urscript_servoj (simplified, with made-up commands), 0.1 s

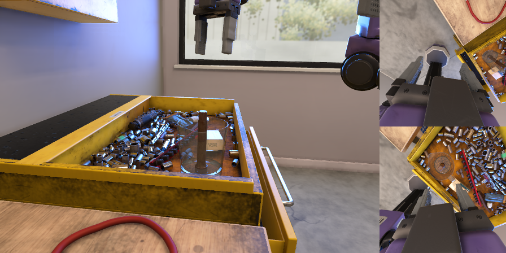R joints 168 -8 -41 97 49 -93 -32, 426 -430 312, 10 7 -99, 28 -96 -4, 64. L joints 142 -14 39 43 28 -123 79, 526 -27 351, 0 0 -100, 0 -100 0, 94. Torso joints 719. Camera 795 33 307, -53 -80 -30, -84 55 2
right: servoj([2.9331, -0.1400, -0.7121, 1.6935, 0.8517, -1.6170, -0.5630])
right: rq_move(81)
left: servoj([2.4747, -0.2365, 0.6805, 0.7426, 0.4917, -2.1467, 1.3803])
left: rq_move(0)
set_torso([0.719])

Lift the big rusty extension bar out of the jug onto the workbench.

right: servoj([2.9050, -0.1155, -0.6888, 1.7672, 0.8971, -1.4614, -0.8749])
right: rq_move(103)
